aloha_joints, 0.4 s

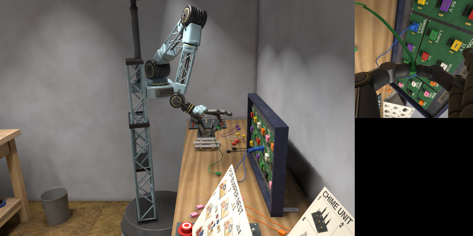R joints 60 48 -23 135 -57 -71 -7, 329 -516 249, 76 -34 -55, 60 5 80, 7, tips 0 -18 158, 30 97 176, 0 12 160, -30 95 176. Torso joints 749. Base. Camera -142 -1966 753, 16 95 -28, 98 -18 -5
[1.052, 0.841, -0.408, 2.361, -0.991, -1.243, -0.118, 0.05, 0.000, -0.018, 0.158, 0.030, 0.097, 0.176, 0.000, 0.012, 0.160, -0.030, 0.095, 0.176, 0.749, 0.000, 0.000, 0.000]

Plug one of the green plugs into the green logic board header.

[1.172, 1.046, -0.327, 2.063, -1.415, -1.505, -0.023, 0.00, 0.000, -0.009, 0.153, 0.030, 0.098, 0.176, 0.000, -0.003, 0.152, -0.030, 0.095, 0.177, 0.749, 0.000, 0.000, 0.000]
